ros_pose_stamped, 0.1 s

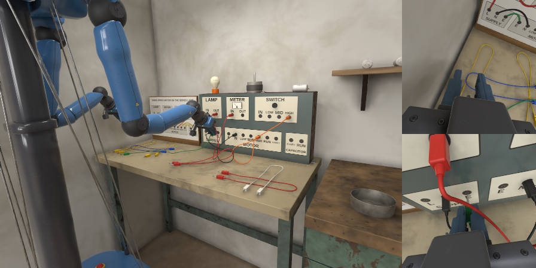R 618 -237 118, 74 0 -67, 0 -100 -1, 12. L 431 294 189, 66 16 -73, 23 -97 0, 26. Base. Camera -368 -896 373, 78 59 -22, 59 -80 -5
right_pose: {position: {x: 0.6180, y: -0.2365, z: 0.1175}, orientation: {x: -0.913, y: 0.003, z: -0.408, w: 0.002}}
right_gripper: {position: 0.0117}
left_pose: {position: {x: 0.4314, y: 0.2937, z: 0.1891}, orientation: {x: -0.925, y: -0.109, z: -0.362, w: 0.043}}
left_gripper: {position: 0.0263}
base: {forward: 0.0000, left: 0.0000, turn_left: 0.000}

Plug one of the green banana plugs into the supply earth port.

right_pose: {position: {x: 0.6221, y: -0.2362, z: 0.1172}, orientation: {x: -0.914, y: 0.002, z: -0.407, w: 0.001}}
right_gripper: {position: 0.0000}
left_pose: {position: {x: 0.4317, y: 0.2936, z: 0.1891}, orientation: {x: -0.925, y: -0.109, z: -0.362, w: 0.043}}
